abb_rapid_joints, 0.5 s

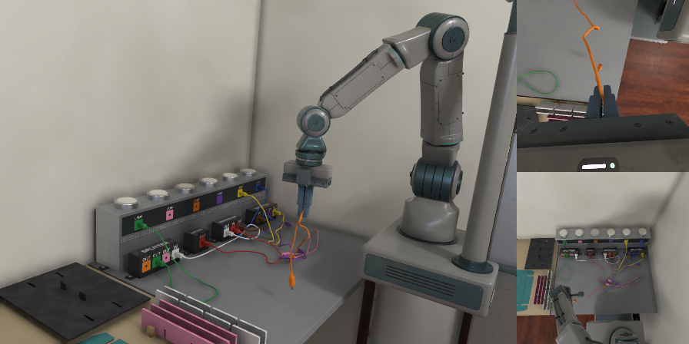R joints -92 16 -45 123 16 46 114, 295 311 254, 0 1 -100, -98 -22 0, 3. Torso joints 585. Camera -154 1229 573, 53 -82 -22, -83 -55 8
MoveAbsJ [-92.4,16.2,-45.0,123.3,16.4,46.1,114.4], vmax, fine, tool0;
g_MoveTo 2.7;
Set_torso [585.5];

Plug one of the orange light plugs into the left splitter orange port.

MoveAbsJ [-89.0,26.7,-38.1,124.0,27.8,37.5,115.1], vmax, fine, tool0;
g_MoveTo 0.0;
